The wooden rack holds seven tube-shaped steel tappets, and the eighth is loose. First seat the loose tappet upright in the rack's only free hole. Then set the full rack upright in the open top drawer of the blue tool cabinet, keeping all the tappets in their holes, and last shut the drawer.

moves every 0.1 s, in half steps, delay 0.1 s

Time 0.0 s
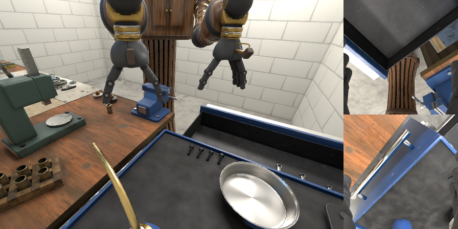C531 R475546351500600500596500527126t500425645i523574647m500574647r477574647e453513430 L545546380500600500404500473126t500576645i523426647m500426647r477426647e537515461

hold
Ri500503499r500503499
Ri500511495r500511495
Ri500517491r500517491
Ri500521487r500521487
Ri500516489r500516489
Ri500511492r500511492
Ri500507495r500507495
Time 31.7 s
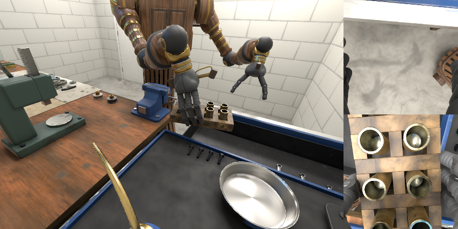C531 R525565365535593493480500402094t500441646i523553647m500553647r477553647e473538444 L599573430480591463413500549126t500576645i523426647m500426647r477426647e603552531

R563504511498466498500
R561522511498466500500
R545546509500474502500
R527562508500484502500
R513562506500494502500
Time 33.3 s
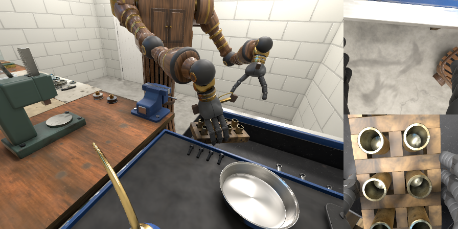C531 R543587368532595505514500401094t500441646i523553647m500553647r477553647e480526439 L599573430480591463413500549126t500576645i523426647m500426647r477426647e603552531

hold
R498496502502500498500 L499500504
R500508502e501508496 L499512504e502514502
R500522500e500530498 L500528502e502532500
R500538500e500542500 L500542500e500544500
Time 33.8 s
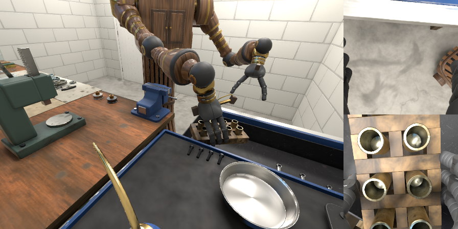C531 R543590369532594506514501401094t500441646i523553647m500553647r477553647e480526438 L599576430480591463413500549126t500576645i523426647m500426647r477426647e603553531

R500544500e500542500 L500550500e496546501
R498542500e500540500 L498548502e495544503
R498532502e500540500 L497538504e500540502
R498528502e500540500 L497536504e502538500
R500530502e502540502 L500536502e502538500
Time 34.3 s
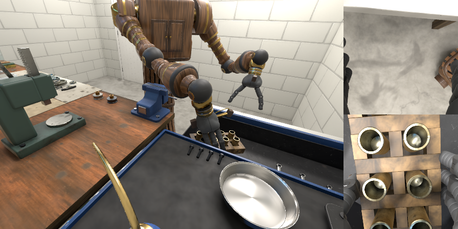C531 R543602368532594506514501401094t500441646i523553647m500553647r477553647e479537438 L599589430480591463413500549126t500576645i523426647m500426647r477426647e603565531

R500532500e502540500 L500536502e502538500
R500526500e502542502 L500532502e504538499
R498516502e501540504 L500520502e507532497
hold
L498498502
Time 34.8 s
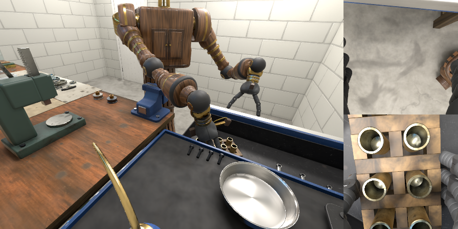C531 R543611368532595506514501401094t500441646i523553647m500553647r477553647e480548438 L599597430480591463413500548126t500576645i523426647m500426647r477426647e603576531

hold
hold
hold
R500496500
R500498500
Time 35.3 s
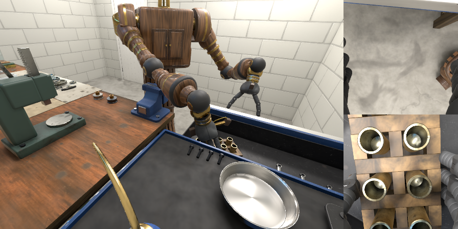C531 R543611368532594506514501401094t500441646i523553647m500553647r477553647e480549438 L599597430480591463413500549126t500576645i523426647m500426647r477426647e603576531

R498502502
R498504502
R498506502
R500504500 L500498502
R500506502500500500500
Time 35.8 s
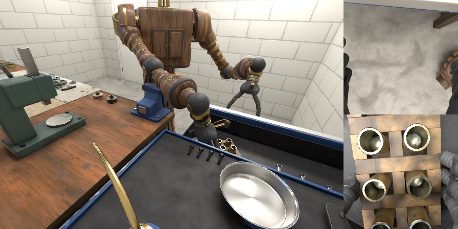C531 R543613368533594505514501401094t500441646i523553647m500553647r477553647e479548438 L599597430480591463413500549126t500576645i523426647m500426647r477426647e603576531

R498494502
hold
hold
hold
hold
hold
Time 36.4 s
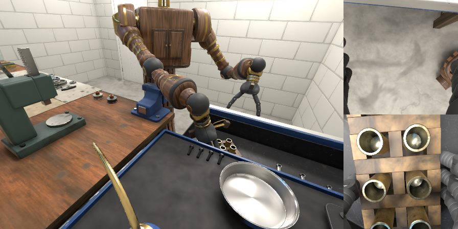C531 R543614368532594505514501401094t500441645i523553647m500553647r477553647e479548438 L599597430480591463413500549126t500576645i523426647m500426647r477426647e603576531

R502498502t500526500i500485500m500485500r500488500
Rt500510501i500494500m500494500r500496500
Rt500499500i500501500m500501500r500501500
Rt500498500i500502500m500502500r500502500
Rt500498500i500503500m500503500r500503500
Rt500497500i500504500m500504500r500504500
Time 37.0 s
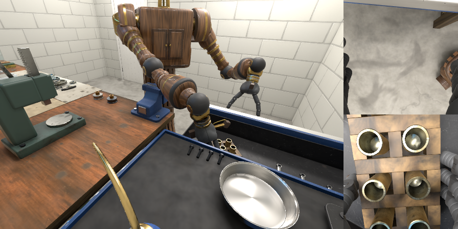C531 R543613368533594505514500401098t500439645i523555646m500555646r477555647e479548438 L599597430480591463413500549126t500576645i523426647m500426647r477426647e603576531

Rt500492500i500510500m500511500r500510500
Rt500494500i500509500
hold
Rt500500499m500502500
Rt500501500r500501500
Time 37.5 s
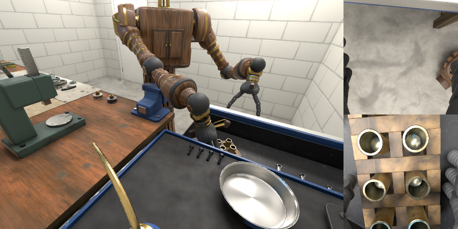C531 R543613369533594505514501401116t500433645i523565647m500566647r477565647e479548438 L599597430480591463413500549126t500576645i523426647m500426647r477426647e603576531

Ri500501500r500501500
R500496500
R498476500
R498452498498500500500
R500430500498500498500
R500414500
R498408500500500498500
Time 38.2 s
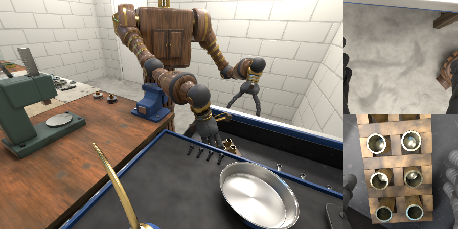C531 R543604368533594504514500401116t500433645i523566647m500566647r477566647e480550439 L599597430480591463413500549126t500576645i523426647m500426647r477426647e603576531

R496404497501500496500
R493404495503502496500
R483404489502504498500
R464414485500506498500
R445428478500512498500
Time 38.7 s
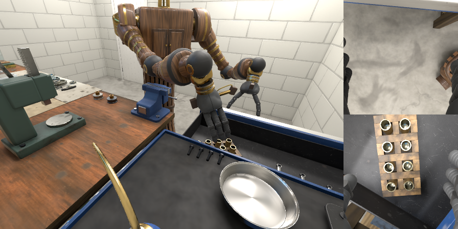C531 R541578367536593505512500401116t500433645i523566647m500566647r477566647e480545437 L599597430480591463413500549126t500576645i523426647m500426647r477426647e603576531

R431444472500514498500
R424454469500516500500
R427464471502516500500
R439470475500514500500
R454476481500510500500
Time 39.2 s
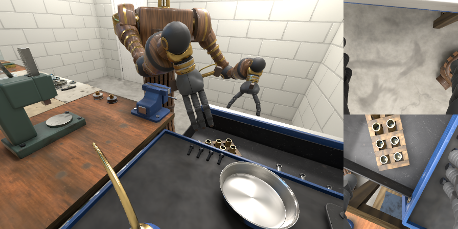C531 R523562359537593500499500400116t500433645i523566647m500566647r477566647e471545431 L599597430480591463413500549126t500576645i523426647m500426647r477426647e603576531

R468482487500506500500
R481490493500504500500
hold
hold
hold
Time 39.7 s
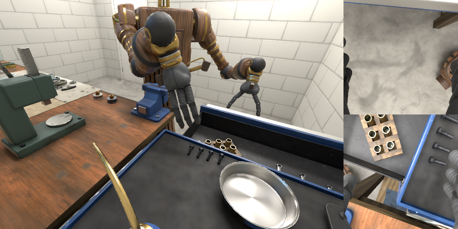C531 R515559356537593497493500400116t500433645i523566647m500566647r477566647e467545429 L599597430480591463413500549126t500576645i523426647m500426647r477426647e603576531

L490500486
L484500471
L482500469
L484500473
L487500478
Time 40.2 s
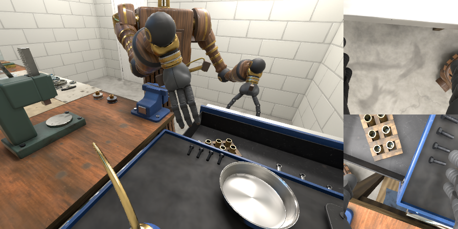C531 R515559356537593497493500400116t500433645i523566647m500566647r477566647e467545429 L596597425479591463413500549126t500576645i523426647m500426647r477426647e598579524

L489498480
L487498478
L486498474
L479500465
L472500454
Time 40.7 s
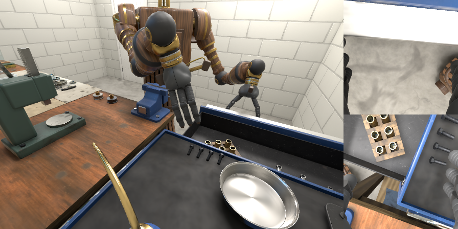C531 R516558356537593497493500400116t500433645i523566647m500566647r477566647e467545429 L592597419480591463412500548126t500576645i523426646m500426647r477426647e591582516

L468500443
L463500436
L459500431
L460498427
L458498425
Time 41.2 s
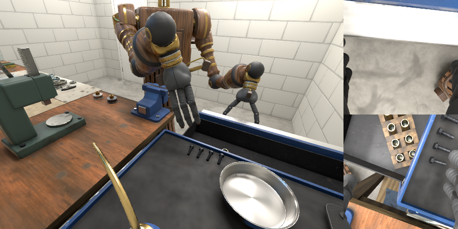C531 R516559356537593497493500400116t500433645i523566647m500566647r477566647e467545429 L583597403480591463412500547126t500576645i523425646m500426647r477426647e577584500

L458500425
L458500427498504500500
L458500427
L458498427
L458498427
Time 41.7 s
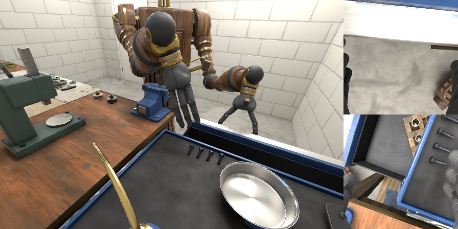C531 R516558356537593497493500400116t500433645i523566647m500566647r477566647e467545429 L573597384480591463412500548126t500576645i523426646m500426647r477426647e564578483

L458498425i500501501
L458498427
L462498430
L463500434
L468500445i500501500
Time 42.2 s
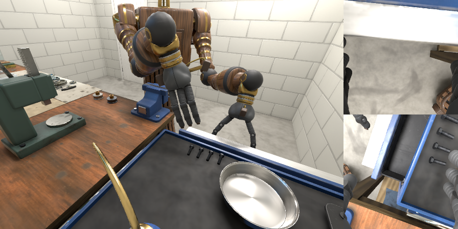C531 R516559356537593497493500400116t500433645i523566647m500566647r477566647e467545429 L562597365480591464412500548126t500576645i523426647m500426647r477426647e556567469

L472500454
L479498463
L484498471i500501500
L492498485
L497500493i500501500
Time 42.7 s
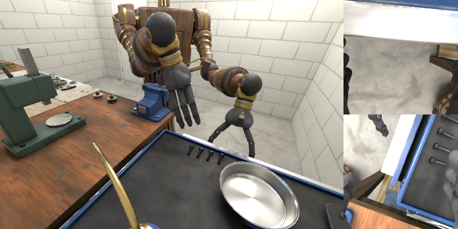C531 R516559356537593497493500400116t500433645i523566647m500566647r477566647e467545429 L557597355480591463412500548126t500576645i523426647m500426647r477426647e554557460

hold
hold
L498498498
L497498495
L493498491
L492500487
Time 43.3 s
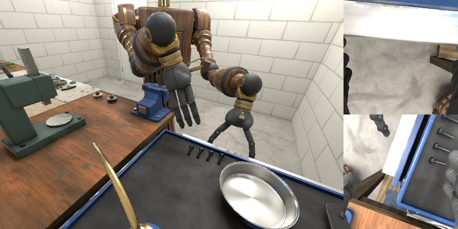C531 R516559356537593497493500400116t500433645i523566647m500566647r477566647e467545429 L557597355480591463412500548126t500576645i523426646m500426647r477426647e554556460

L492500487
L492498487
L492498487
L492498489i500500501
L494498489
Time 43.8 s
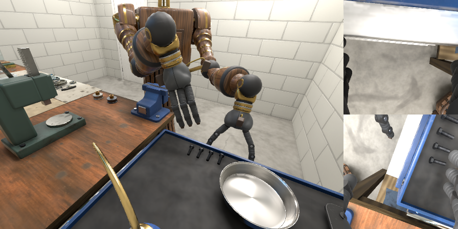C531 R516559356537593497493500400116t500433645i523566647m500566647r477566647e467545429 L555597352480591463412500548126t500576645i523426646m500426647r477426647e553553458

L494498489
L494500489
L495500491
L495500491
L494500489
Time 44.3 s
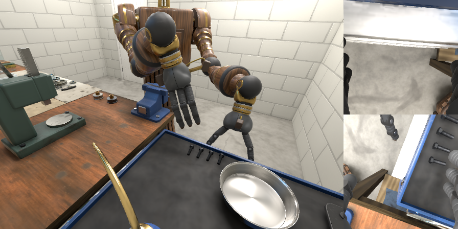C531 R516559356537593497493500400116t500433645i523566647m500566647r477566647e467545429 L553597349480591463412500548126t500576645i523426647m500426647r477426647e553549455

L492500487
L490500482i500500499
L498502498500502500500
hold
hold
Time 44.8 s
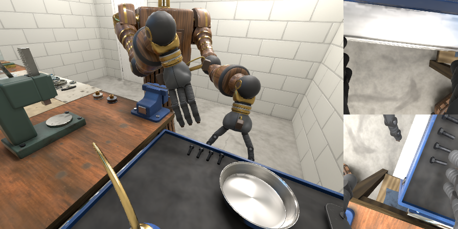C531 R516558356537593497493500400116t500433645i523566647m500566647r477566647e467545429 L553597349481591462411500545126t500576645i523427647m500426647r477426647e553548455

hold
hold
L498498498
L502498500500506502500
L512496518
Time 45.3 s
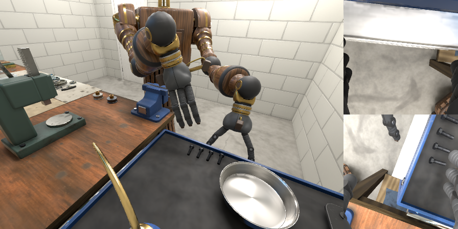C531 R516558356537593497493500400116t500433645i523566647m500566647r477566647e467545429 L553597349481591463411500546126t500576645i523426646m500426647r477426647e553548455

L524494540498504500500
L539492554
L547480555
L550472548
L549468541
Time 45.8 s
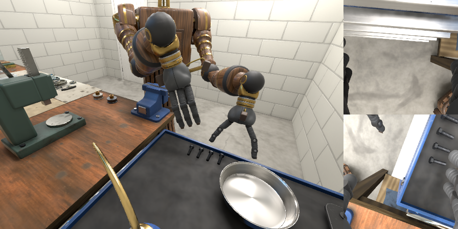C531 R516559356537593497493500400116t500433645i523566647m500566647r477566647e467545428 L561595359480590462413500549126t500576645i523426646m500426647r477426647e556560463

L547466539
L543466535
L536474530
L527480522
L512488512
